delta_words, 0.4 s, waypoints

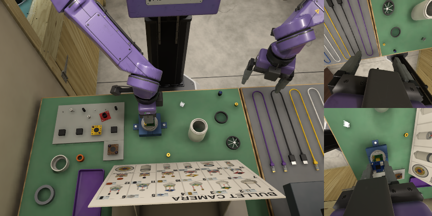R -45 694 340, 0 100 0, 6 0 -100, 36. L 314 622 414, 0 100 0, -94 0 33, 94. Base. Camera 796, 0 89 46, 100 0 0

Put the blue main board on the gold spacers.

R left 1 down 3 ccw 1 close 3 L near 1 B500500500
